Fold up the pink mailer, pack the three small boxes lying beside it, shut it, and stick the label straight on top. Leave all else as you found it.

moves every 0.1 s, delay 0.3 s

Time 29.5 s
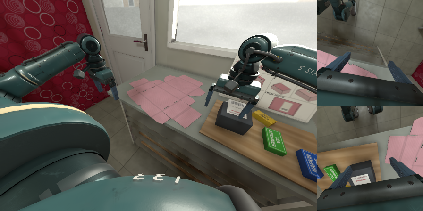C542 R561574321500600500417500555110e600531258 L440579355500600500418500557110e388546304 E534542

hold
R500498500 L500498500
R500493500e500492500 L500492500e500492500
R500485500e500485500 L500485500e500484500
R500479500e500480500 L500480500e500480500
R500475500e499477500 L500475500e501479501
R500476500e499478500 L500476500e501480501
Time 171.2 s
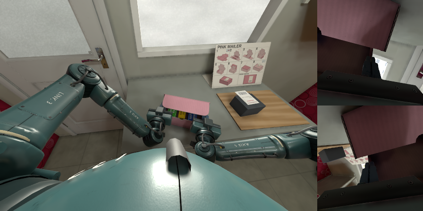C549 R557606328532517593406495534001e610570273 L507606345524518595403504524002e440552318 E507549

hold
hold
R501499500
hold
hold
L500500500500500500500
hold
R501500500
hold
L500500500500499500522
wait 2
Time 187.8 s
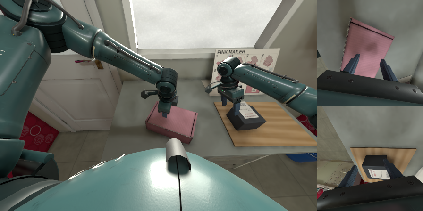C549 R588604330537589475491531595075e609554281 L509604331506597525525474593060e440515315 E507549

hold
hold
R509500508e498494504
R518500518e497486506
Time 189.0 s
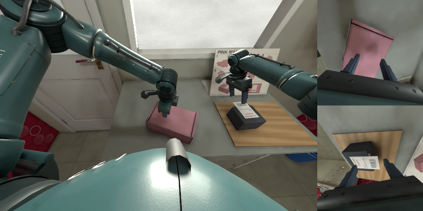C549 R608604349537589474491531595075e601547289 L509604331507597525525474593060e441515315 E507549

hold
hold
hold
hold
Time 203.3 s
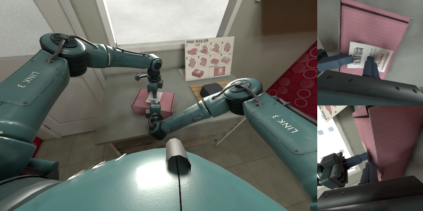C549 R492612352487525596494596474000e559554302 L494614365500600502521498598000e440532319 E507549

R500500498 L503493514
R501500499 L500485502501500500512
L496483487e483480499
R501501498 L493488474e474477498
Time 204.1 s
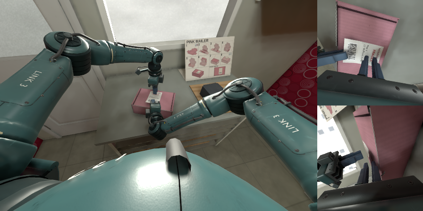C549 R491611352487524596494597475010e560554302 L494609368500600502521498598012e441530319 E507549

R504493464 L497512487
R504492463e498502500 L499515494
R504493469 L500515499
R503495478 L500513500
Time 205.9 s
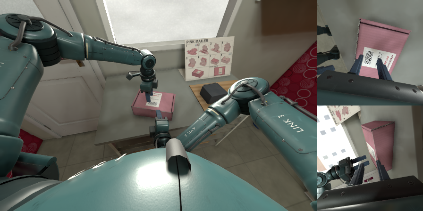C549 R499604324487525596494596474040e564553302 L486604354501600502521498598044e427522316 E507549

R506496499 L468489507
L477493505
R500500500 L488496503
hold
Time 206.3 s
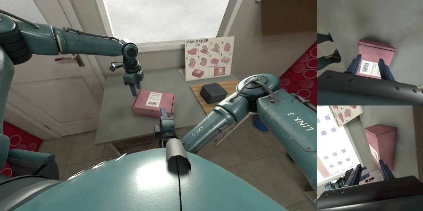C549 R504601323487525596494597475050e568551302 L468597358501600502521498598050e413520311 E507549

hold
hold
hold
hold
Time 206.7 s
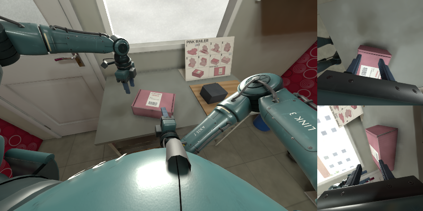C549 R504600323487525596494597475050e569550302 L462595360501600502521498598050e409520309 E507549

hold
hold
hold
hold
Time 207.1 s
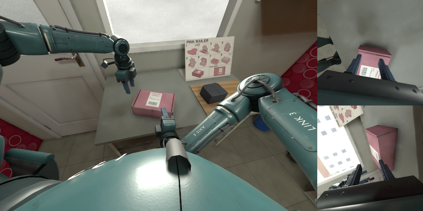C549 R504600323487525596494597475050e569550302 L462595360501600502521498598050e409520309 E507549

hold
hold
hold
hold
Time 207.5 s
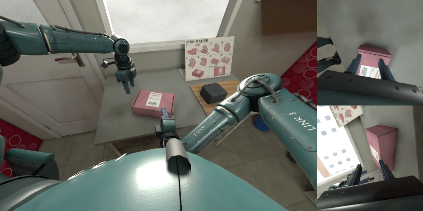C549 R504600323487525596494597475050e569550302 L462595360501600502521498598050e409520309 E507549

done
